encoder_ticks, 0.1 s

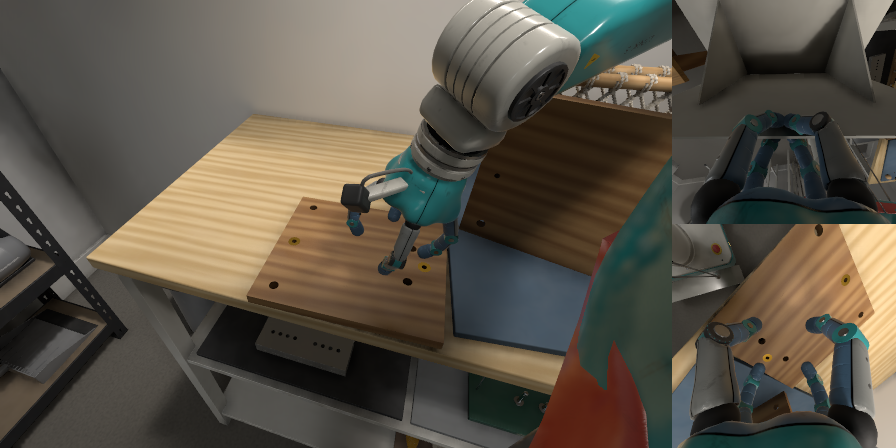R joints 19 71 -59 138 -148 72 -47, 281 -306 96, 28 2 -96, 50 -86 12, 66, tips 0 -40 123, 39 0 123, 0 39 123, -42 0 124. L joints 68 72 -54 108 -83 99 19, 423 323 339, -5 -1 -100, 84 -54 -4, 2, tips 0 9 121, 8 0 122, 0 -7 122, -7 0 122. Torso joints 569. Base. Head -46 42. Camera 134 -60 370, 52 -53 -67, -72 -70 0
2261,2860,1372,3617,364,2864,1513,66,0,-40,123,39,0,123,0,39,123,-42,0,124,2822,2871,1433,3282,1103,3170,2259,2,0,9,121,8,0,122,0,-7,122,-7,0,122,569,0,0,2048,1526,2526

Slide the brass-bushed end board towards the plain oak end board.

2261,2860,1372,3616,364,2864,1513,65,0,-39,124,40,0,123,0,40,123,-41,0,124,2794,2931,1447,3315,1120,3154,2295,0,0,-5,112,-19,-9,100,-1,21,99,18,-9,101,569,0,0,2048,1527,2526
